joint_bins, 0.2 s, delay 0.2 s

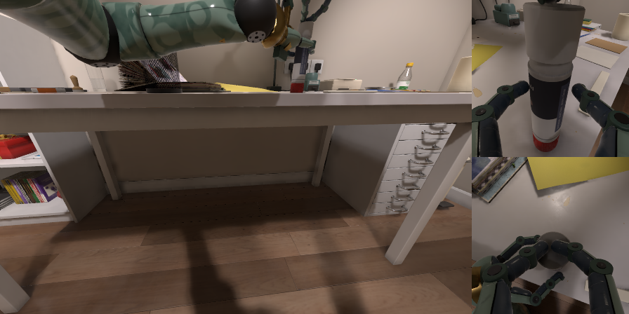R joints 117 -23 -35 28 63 -77 70, 554 211 901, 28 66 -69, 91 -40 -2, 2, tips 0 -7 95, 0 6 95. L joints 95 70 -74 124 -162 48 -17, 549 211 837, 98 -12 -15, -12 -99 0, 34, tips 0 23 97, 0 -22 97. Torso joints 90. Head 39 23. Camera 117 59 756, 72 58 -39, 63 -78 0

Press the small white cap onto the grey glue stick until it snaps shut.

136 126 131 120 130 126 126 34 128 127 129 128 130 129 128 128 128 129 128 129 128 103 128 128 128 128 128 128 128 128 128
